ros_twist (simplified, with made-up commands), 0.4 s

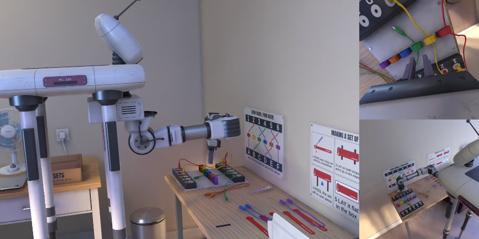R 639 336 90, -9 4 -99, 27 96 1, 20. Base. Camera 43 -1409 608, 24 96 -16, 97 -25 -5

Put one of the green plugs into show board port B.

twist: {linear: {x: -0.032, y: -0.006, z: 0.020}, angular: {x: -0.11, y: -0.21, z: -0.78}}
gripper: {position: 0.020}
cmd_vel: {linear: {x: 0.000, y: 0.000}, angular: {z: 0.000}}
